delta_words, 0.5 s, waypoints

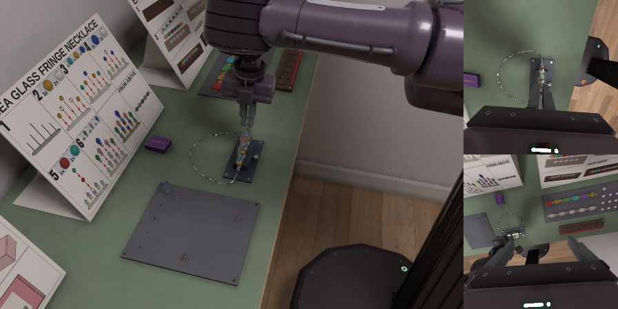R 10 363 982, 0 100 0, 35 0 94, 110. L 41 626 784, 0 100 -1, 97 0 -26, 6. Camera 724, 0 68 73, 100 -1 0

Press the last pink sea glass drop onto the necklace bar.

R right 0 tipaway 0 L down 18 tipaway 0 close 6
